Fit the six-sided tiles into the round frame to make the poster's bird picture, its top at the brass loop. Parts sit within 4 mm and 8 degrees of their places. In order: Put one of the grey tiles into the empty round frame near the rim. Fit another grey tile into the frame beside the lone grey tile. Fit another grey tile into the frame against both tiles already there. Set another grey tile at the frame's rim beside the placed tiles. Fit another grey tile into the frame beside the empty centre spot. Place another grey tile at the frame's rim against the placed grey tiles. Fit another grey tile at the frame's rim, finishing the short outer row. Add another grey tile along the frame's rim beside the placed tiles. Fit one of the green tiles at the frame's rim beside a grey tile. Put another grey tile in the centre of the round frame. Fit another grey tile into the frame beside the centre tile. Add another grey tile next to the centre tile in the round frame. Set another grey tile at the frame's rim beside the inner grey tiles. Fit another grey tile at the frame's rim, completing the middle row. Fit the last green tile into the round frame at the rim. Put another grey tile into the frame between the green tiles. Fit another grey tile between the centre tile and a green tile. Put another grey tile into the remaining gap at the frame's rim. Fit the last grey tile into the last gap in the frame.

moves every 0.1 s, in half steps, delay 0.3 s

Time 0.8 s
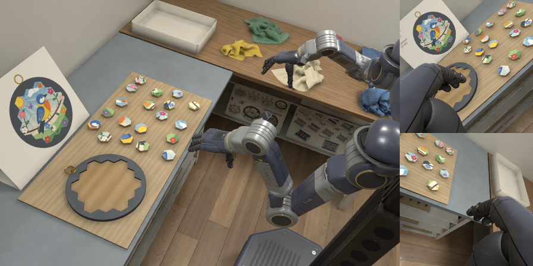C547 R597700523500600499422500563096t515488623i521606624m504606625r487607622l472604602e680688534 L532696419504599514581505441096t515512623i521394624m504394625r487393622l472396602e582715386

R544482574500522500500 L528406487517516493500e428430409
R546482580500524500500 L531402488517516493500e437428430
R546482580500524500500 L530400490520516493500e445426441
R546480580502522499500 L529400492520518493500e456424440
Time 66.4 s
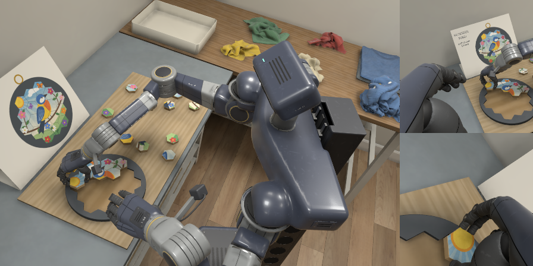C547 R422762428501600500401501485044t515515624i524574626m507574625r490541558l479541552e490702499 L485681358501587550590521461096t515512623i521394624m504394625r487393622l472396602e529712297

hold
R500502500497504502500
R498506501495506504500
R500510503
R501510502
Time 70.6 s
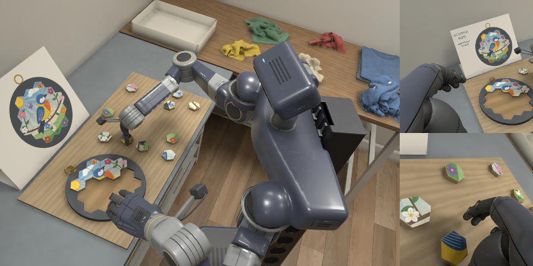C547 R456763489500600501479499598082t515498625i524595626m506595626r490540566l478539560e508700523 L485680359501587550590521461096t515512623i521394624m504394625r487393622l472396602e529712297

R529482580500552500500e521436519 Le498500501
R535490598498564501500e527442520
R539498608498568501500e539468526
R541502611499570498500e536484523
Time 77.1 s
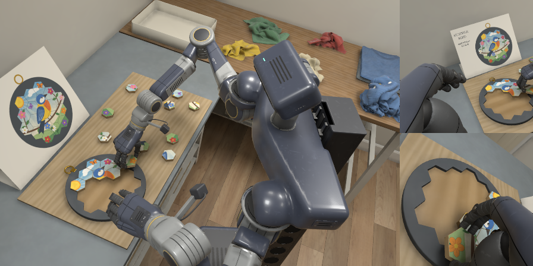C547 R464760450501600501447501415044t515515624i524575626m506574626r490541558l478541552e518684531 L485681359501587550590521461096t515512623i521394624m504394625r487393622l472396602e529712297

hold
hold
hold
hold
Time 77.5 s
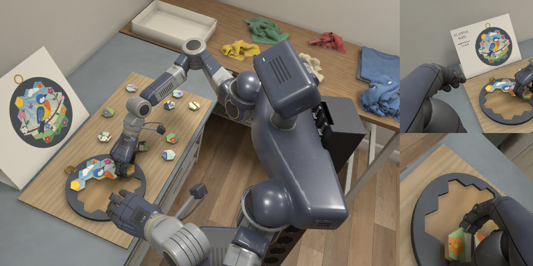C547 R463762445501600500463500407044t515515624i524575626m506574626r490541558l478541552e516690530 L485680359501587550590521461096t515512623i521394624m504394625r487393622l472396602e529712297

hold
R502500503
hold
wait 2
R499504498500496500500
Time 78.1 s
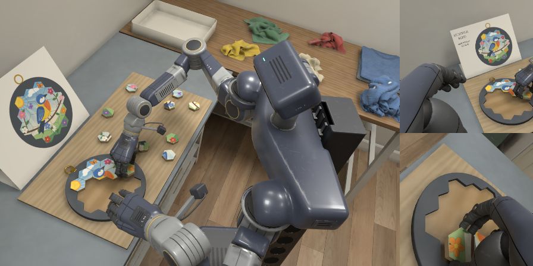C547 R463762445500600500463500407044t515515624i524575626m506574626r490541558l478541552e516690530 L485681359501587550590521461096t515512623i521394624m504394625r487393622l472396602e529712297

R500508497500496503500
R500510497t501507499r500501499
R502510499e495502496
R500508500500498500500e496504498
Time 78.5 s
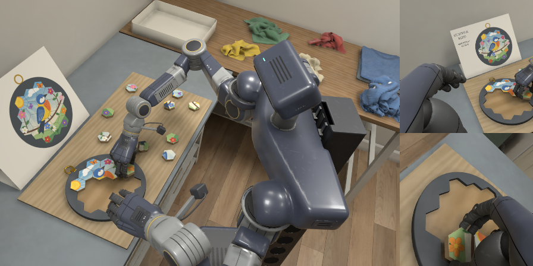C547 R463763445500600500465500406044t515515624i524575626m506574626r490541558l478541552e516691529 L485681359501587550590521461096t515512623i521394624m504394625r487393622l472396602e529712297

R498506501e494506495
R498508501
R500508500
R503506500
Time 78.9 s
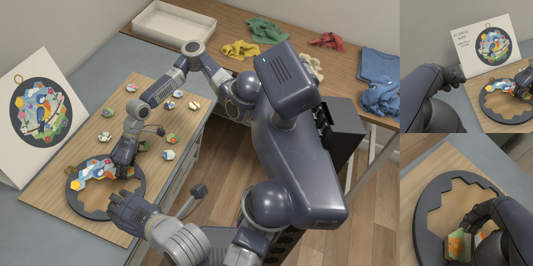C547 R463765445500600500466500406044t515515624i524575626m506574626r490542557l478541552e515692529 L485680359501587550590521461096t515512623i521394624m504394625r487393622l472396602e529712297

R504504502
hold
hold
hold
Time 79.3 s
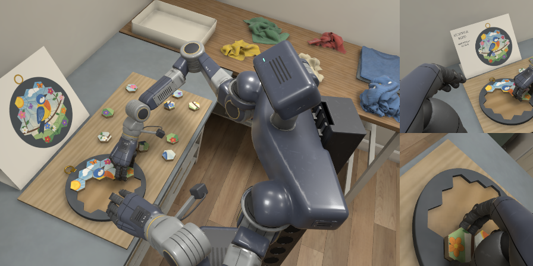C547 R463767445499600500466500406044t515515624i524575626m506574626r490542557l478541552e515693529 L485680359501587550590521461096t515512623i521394624m504394625r487393622l472396602e529712297

hold
R503498500t500505500i500497500m500497499
R503496500t500502500i500499500m500499500
Rt500499500i500501500m500501500
R501494502t500498500i500502500m500502500
R501484502t500497500i500504500m500504500
R501472502500502500500t500496500i500505500m500504500
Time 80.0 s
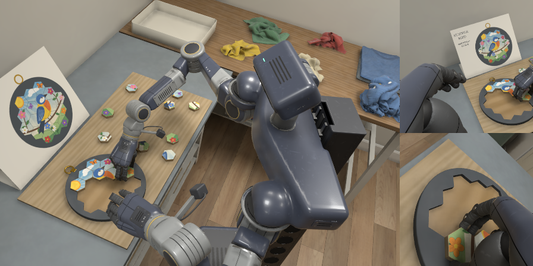C547 R463767445499600500466500406045t515514624i524575626m506574626r490542557l478541552e515693529 L485681359501587550590521461096t515512623i521394624m504394625r487393622l472396602e529712297

R498468511500510500500t500489500i500513500m500513500r500499504l500498502
R493470525500520500500t500485500i500517499m500518499l500498503e518470511
R485476543500538500500t500489500l500499502e525456514
R476484562500554500500r500498504l500500502e529444513
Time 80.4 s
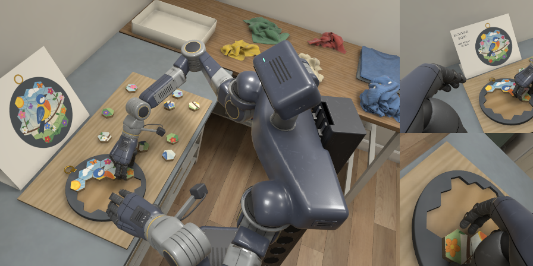C547 R463763445500600500464500407054t515511624i524580626m506579626r490542557l478541552e516690530 L485680359501587550590521461096t515512623i521394624m504394625r487393622l472396602e529712297

R472492577498564501500m500502500e531434509
R470500584499570498500r500499503l501500502e526452506
R468498585499574498500r500500502e525476507
R466498586500574500500l500500502e521494509
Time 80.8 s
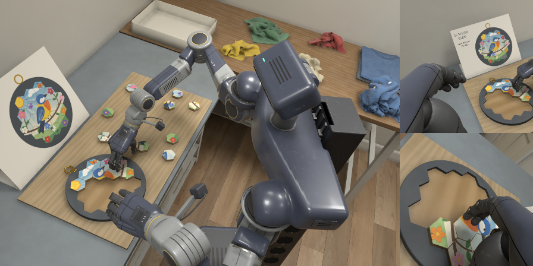C547 R458758456500600500436500423083t515498624i524595625m506596625r490540562l478540555e523678533 L485680359501587550590521461096t515512623i521394624m504394625r487393622l472396602e529712297

R466498586500574500500r500501501l500500502e517506510
R466498586500576500500r500501501e508518507
R466500586501576502500e497522502
R468500585501574502500l500500501e489520498
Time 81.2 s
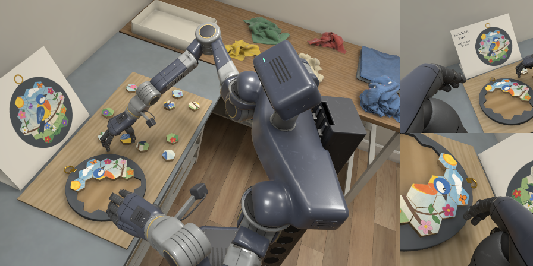C547 R451758475500600500406500467083t515498624i524596625m506596625r490540565l478539558e528675535 L485680359501587550590521461096t515512623i521394624m504394625r487393622l472396602e529712297

R465500585500574500500e481514494
R467500584500574500500e473516490
R468500585502574499500e464514484
R470504584502574499500e459514481
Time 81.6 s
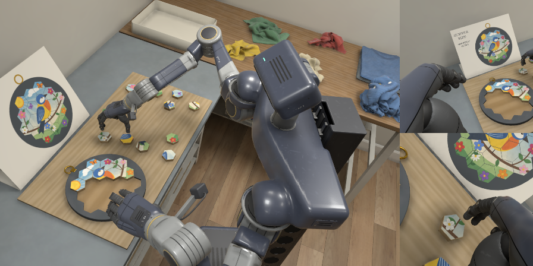C547 R443758494499600500403500523083t515498624i524596625m506596625r490540566l478539559e527679535 L485681359501587550590521461096t515512623i521394624m504394625r487393622l472396602e529712297

R471510578500568500500e456516477
R473516569500560500500
R480518551500546500500
R489518533500530500500
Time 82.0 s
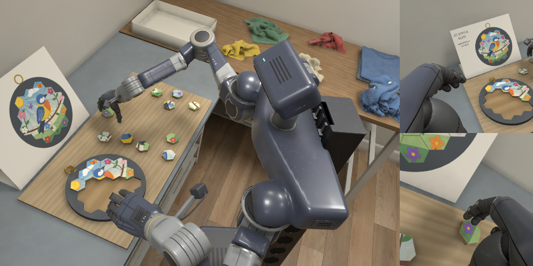C547 R436759513500600500430500571083t515498624i524596625m506596625r490540566l478539559e519683531 L485680359501587550590521461096t515512623i521394624m504394625r487393622l472396602e529712297

R496510515503514500500
R501502504
R502498499500500500500
hold
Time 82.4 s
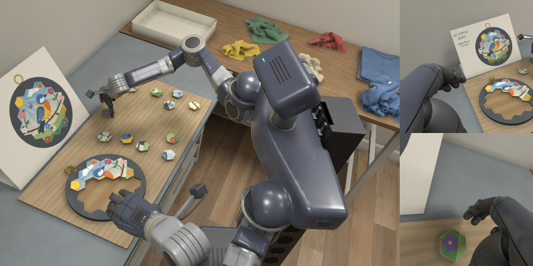C547 R432763523500600499455500589083t515498624i524596625m506596625r490540566l478539559e514687528 L485680359501587550590521461096t515512623i521394624m504394625r487393622l472396602e529712297

hold
hold
hold
hold
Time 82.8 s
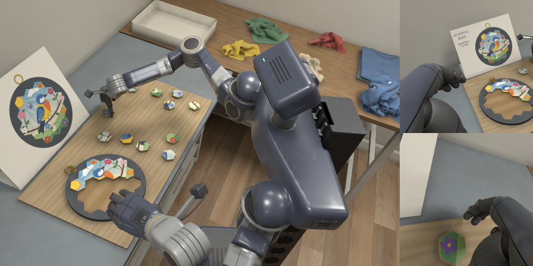C547 R432763523500600500455500589083t515498624i524596625m506596625r490540566l478539559e514687528 L485680359501587550590521461096t515512623i521394624m504394625r487393622l472396602e529712297

hold
R502498499
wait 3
R503512500t500509500i500490500m500491500
R503526500t500512500i500486500m500488500
R502528499500498500500t500512500i500487500m500488500
R500522500t500511500i500487500m500488500
R501512502t500511500i500494500m500488500e495502496
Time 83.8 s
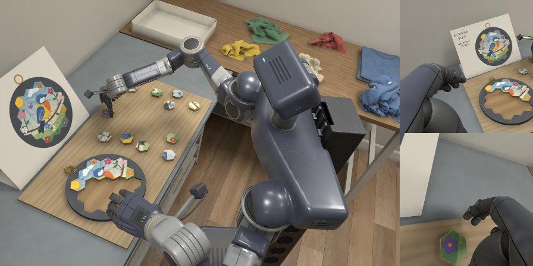C547 R432765523500600500455500589074t515502624i524590625m506591625r490540566l478539559e513689528 L485680359501587550590521461096t515512623i521394624m504394625r487393622l472396602e529712297

R503506500t500510500i500495500m500495500
R503502500t500503500i500496500m500495500
Rt500501499i500498500m500499499
Rt500504499i499497500m500496499r500500497l501500498
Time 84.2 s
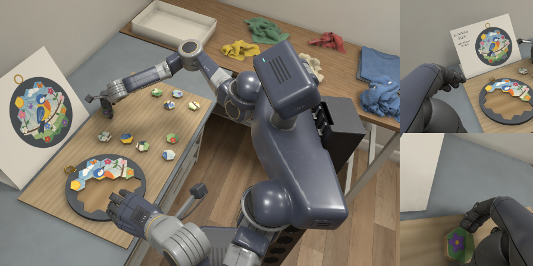C547 R431769523500600500454500589046t515516625i524577625m506576625r490540566l478539559e513690527 L485680359501587550590521461096t515512623i521394624m504394625r487393622l472396602e529712297

R502500499t500506499
R502496499t500507500i499496500m500496500r500500497l501500497
R502490499r500500497
R503476500t501507499l500500498
R503464498501498502500m500496499r500500497l500500498
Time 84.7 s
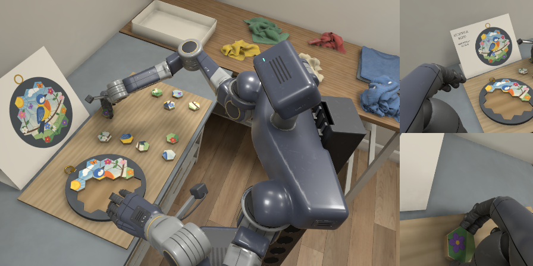C547 R432770523500600500454500589045t515516624i523576625m506575625r490540563l479539558e513690527 L485680359501587550590521461096t515512623i521394624m504394625r487393622l472396602e529712297

R508458487501490502500
R515460469500478500500r500501497l500501498
R527468446500458500500e529468516
R537478421500440500500e536468518
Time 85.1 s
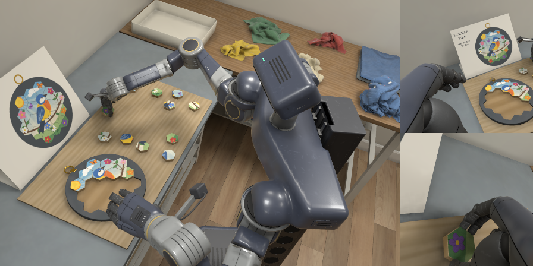C547 R432764523500600500453499588044t515516624i523575626m506575626r490540560l479540555e515687529 L485680359501587550590521461096t515512623i521394624m504394625r487393622l472396602e529712297

R545488403500428500500t499507499i500496499r499501499l500501499e540480521
R549496395500420500500e539488519
R550500392499418498500e533486515
R552500391499416498500e524484510
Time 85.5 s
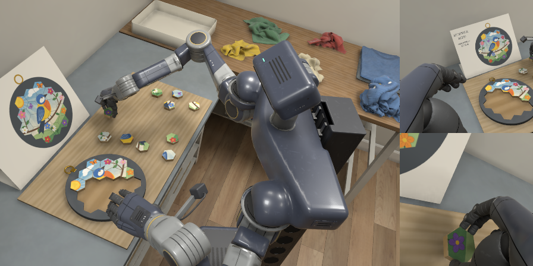C547 R438758509500600501425499566044t515516624i523575626m506575626r490541558l479541553e522680533 L485680359501587550590521461096t515512623i521394624m504394625r487393622l472396602e529712297

R550498389498416501500e511484502
R550498389498418501500
R550500392499418498500e490486493
R549500390499416498500t501508500i500497500e476498488
